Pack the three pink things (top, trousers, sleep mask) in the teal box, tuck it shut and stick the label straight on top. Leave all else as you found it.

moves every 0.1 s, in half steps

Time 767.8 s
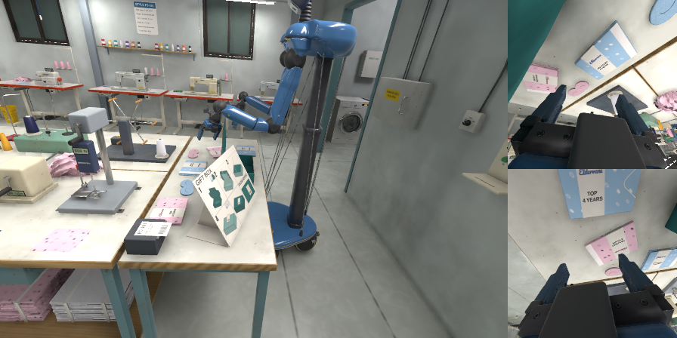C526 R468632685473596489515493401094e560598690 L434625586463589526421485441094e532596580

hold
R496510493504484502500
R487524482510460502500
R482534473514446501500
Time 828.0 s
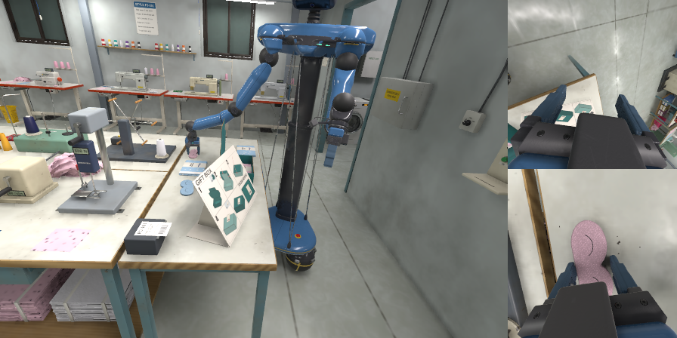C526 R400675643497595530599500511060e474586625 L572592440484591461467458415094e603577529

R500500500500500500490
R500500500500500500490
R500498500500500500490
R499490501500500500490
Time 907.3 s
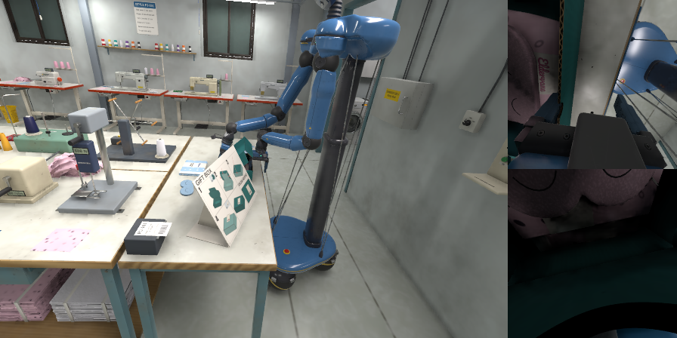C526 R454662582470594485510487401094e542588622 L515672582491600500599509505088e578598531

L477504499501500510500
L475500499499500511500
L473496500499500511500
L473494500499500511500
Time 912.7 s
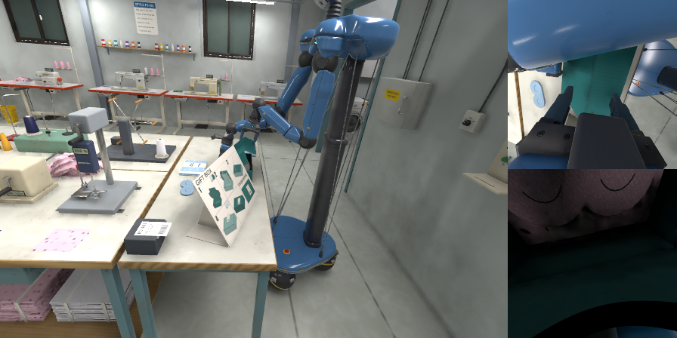C526 R454663582470594485510487401094e543588623 L496623574476597509597523504070e574598534

L500528503501502499490
L503538503
L504540502500500500494
L503532500500500506500
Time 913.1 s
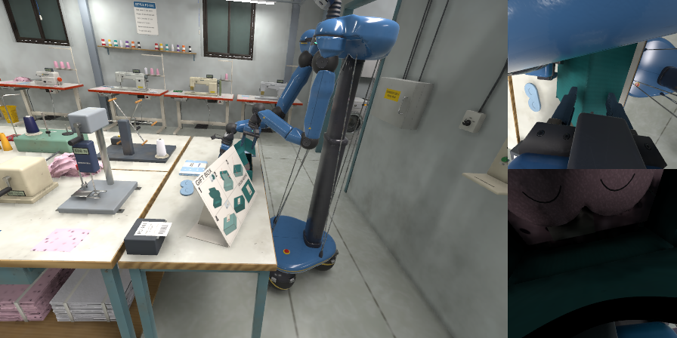C526 R454663582470594485510487401094e543588623 L496630575477597510597523504056e576598532

L501522501499500514497
L503518500500498524500
L503520500500498533497
L501522499498500537500
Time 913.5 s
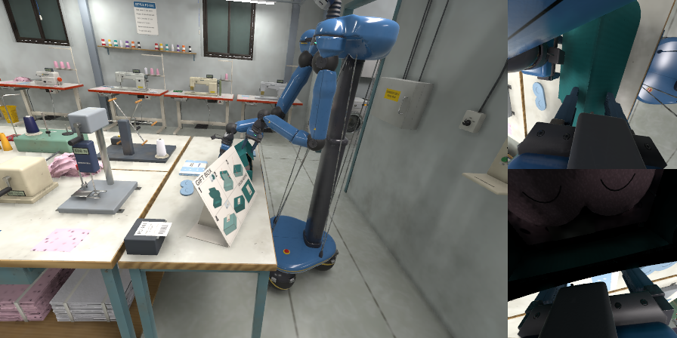C526 R454663582470594485510487401094e543588623 L497635575461592509592539504050e585598527

L501524499498500540500
L501530499499500538500
L500532500500500533500
L497530500499500520500
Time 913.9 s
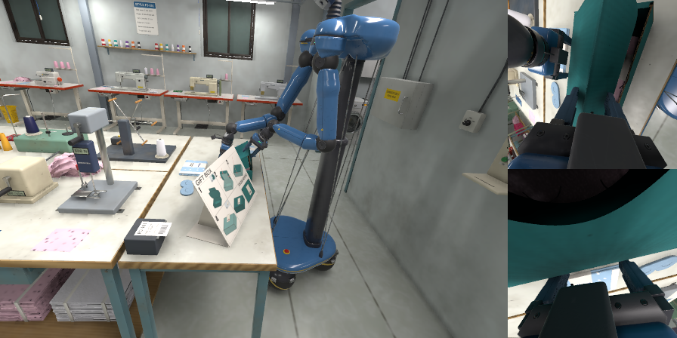C526 R454663582470594485509487401094e543588623 L497641575438578508578562504050e594595517

L497526500
L500524500
L503526500
L506528500
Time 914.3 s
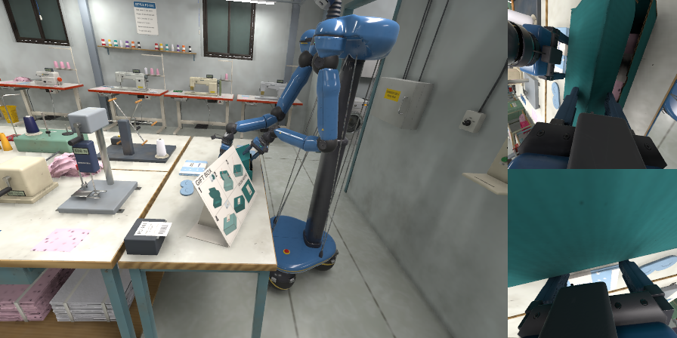C526 R454663582470594485509487401094e543588623 L497647575435576508576565503050e594595516

L511526501
L527514500
L538500501
L533502500
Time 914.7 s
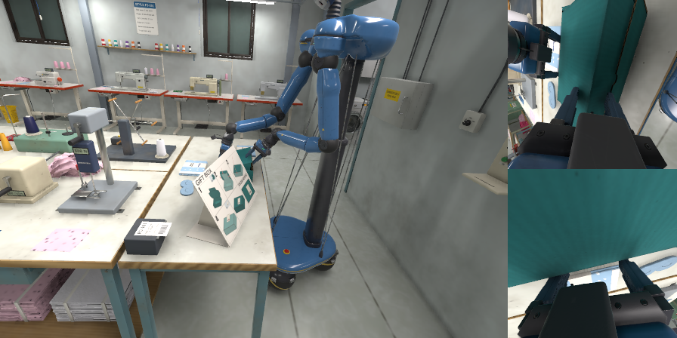C526 R454663582470594485509487401094e543588623 L501650575435576508576565503050e595594513

L520512501
L508520500
L506524500
L506524500
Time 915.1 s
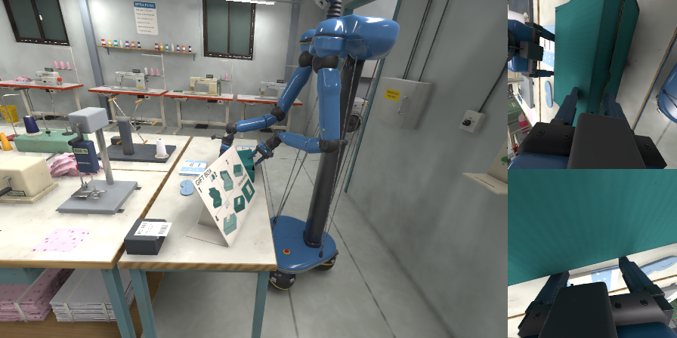C526 R454663582470594485510487401094e543588623 L505653575435576508576565503050e595594511

L504526502
L503526500
L503524500
L503522500
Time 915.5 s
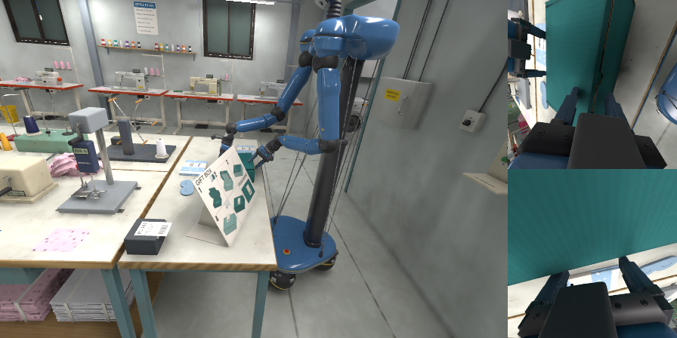C526 R454663582470594485510487401094e543588623 L506659575435576508576565503050e594594512

L500518500
L500510500
L500498500501502499500
L500466494506506500500
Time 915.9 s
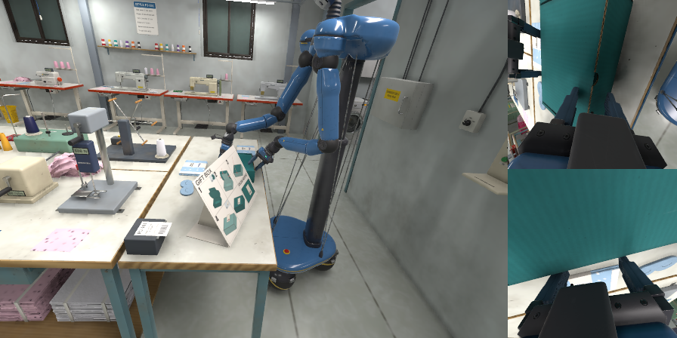C526 R454663582470594485510487401094e543588623 L506661575436576509577564503050e594594512

L500440492511508501500
L502456493508506500500
hold
L499498501
